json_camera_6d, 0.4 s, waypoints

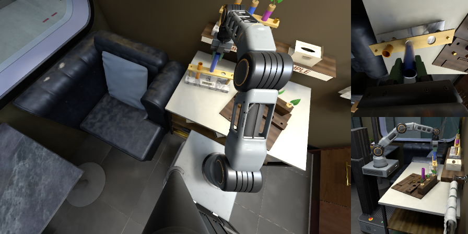R 228 -336 645, 0 36 93, 96 25 -10, 28. Base. Camera 701, 0 -37 -93
{"arm": {"position": [0.228, -0.336, 0.645], "rotation": [0.274, -0.896, 0.349, 0.962, 0.254, -0.103], "gripper": 0.028}, "base": [0.000, 0.000, 0.000]}

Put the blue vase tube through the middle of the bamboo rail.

{"arm": {"position": [0.228, -0.331, 0.658], "rotation": [0.287, -0.892, 0.348, 0.958, 0.266, -0.107], "gripper": 0.025}, "base": [0.000, 0.000, 0.000]}
